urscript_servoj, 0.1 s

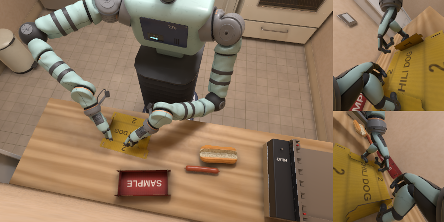R joints 73 69 -81 117 53 -35 55, 500 -130 891, 15 14 -98, 71 67 21, 29, tips 13 11 90, 13 68 91, 5 37 63. L joints 37 12 -30 107 47 -87 34, 498 -17 869, 16 -13 -98, -74 64 -20, 28, tips 13 -12 90, 13 -68 91, 5 -37 62. Torso joints 232. Camera 704 181 1703, -41 -12 -90, -27 96 -1
servoj([1.2723, 1.2022, -1.4093, 2.0412, 0.9215, -0.6071, 0.9620]) # right
rq_move(164) # right
set_thumb([0.013, 0.011, 0.090]) # right
set_index([0.013, 0.068, 0.091]) # right
set_middle([0.005, 0.037, 0.063]) # right
servoj([0.6381, 0.2120, -0.5224, 1.8644, 0.8179, -1.5152, 0.5861]) # left
rq_move(167) # left
set_thumb([0.013, -0.012, 0.090]) # left
set_index([0.013, -0.068, 0.091]) # left
set_middle([0.005, -0.037, 0.062]) # left
set_torso([0.232])

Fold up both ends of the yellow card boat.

servoj([1.2548, 1.1565, -1.3922, 2.0334, 0.8903, -0.6461, 1.0039]) # right
rq_move(166) # right
set_thumb([0.014, 0.011, 0.090]) # right
set_index([0.014, 0.068, 0.091]) # right
servoj([0.6371, 0.2122, -0.5229, 1.8639, 0.8159, -1.5119, 0.5846]) # left
rq_move(165) # left
set_index([0.014, -0.067, 0.091]) # left
